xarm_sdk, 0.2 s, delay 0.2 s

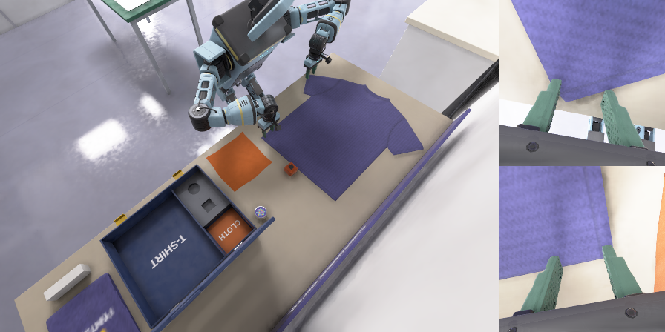R 464 -242 836, 0 -1 -100, -1 -100 1, 46. L 346 236 836, -1 0 -100, 0 -100 0, 46. Base. Camera 957 -749 1850, -37 26 -89, 68 73 -6
right.set_servo_cartesian([463.5, -241.8, 835.8, 179.5, 0.0, -0.4])
right.set_gripper_position(355)
left.set_servo_cartesian([345.8, 235.8, 836.3, 179.9, 0.4, -0.2])
left.set_gripper_position(355)
base.move(0.0, 0.0, 0.0)

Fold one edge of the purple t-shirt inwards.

right.set_servo_cartesian([460.8, -243.0, 812.8, 179.5, 0.0, -0.4])
left.set_servo_cartesian([347.6, 234.7, 813.8, 179.9, 0.3, -0.2])
base.move(-0.1, -0.1, 0.0)
